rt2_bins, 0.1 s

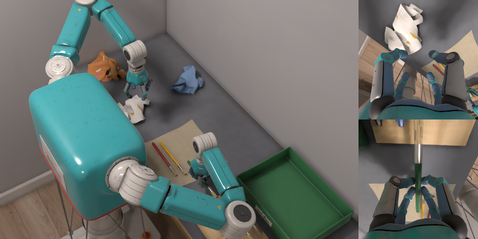R 338 -219 61, 0 2 -100, -70 72 1, 16, tips 0 -15 122, 15 0 122, 0 14 122, -15 0 122. L 316 197 172, 1 -1 -100, 100 -1 1, 59, tips 0 37 123, 36 0 123, 0 -36 123, -36 0 123. Base. Camera -270 -937 1484, 37 53 -76, 83 -55 2

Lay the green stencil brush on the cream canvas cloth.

0 126 139 128 128 128 128 251 128 128 128 128 128 128 128 128 128 128 128 128 128 128 128 128 128 128 133 128 128 128 128 128 128 128 128 128 128 128 128 128 128 128
